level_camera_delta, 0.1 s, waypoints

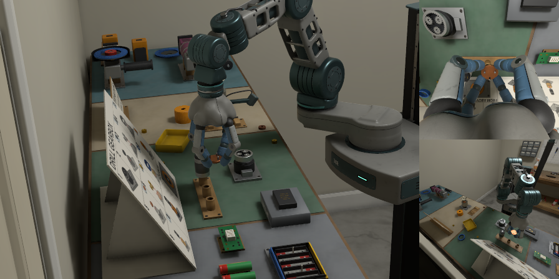R -31 724 1494, 0 100 0, -59 -1 -80, 32, tips 0 -25 157, 27 0 157, 0 26 157, -24 0 157. Base. Camera 838, -2 41 91, 100 6 0

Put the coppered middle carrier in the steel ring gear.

R571484502500500500486t500506498i488500496m500488495r512500495
